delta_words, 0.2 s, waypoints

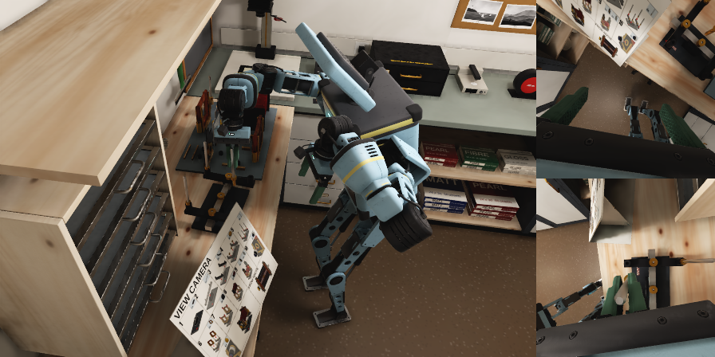R -88 860 1000, 1 93 -35, -100 2 5, 9. L 146 822 862, -25 97 -5, -20 0 98, 110. Base. Camera 1175, 2 68 73, 100 -3 0

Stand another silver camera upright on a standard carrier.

R right 7 down 25 near 31 tipnear 1 ccw 4 tipleft 1 close 2 L right 0 tipaway 0 B500500500
